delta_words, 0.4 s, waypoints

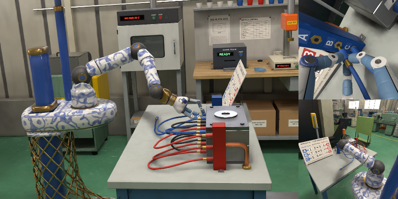R 221 594 1884, 86 50 -9, -50 86 6, 10, tips 0 -18 143, 9 3 143, -11 4 143. Base. Camera 1525, -2 26 97, 100 6 0

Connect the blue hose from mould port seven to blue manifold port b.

R right 9 down 1 near 1 tipleft 1 close 2t500505498i480494487m523495485 B500500500
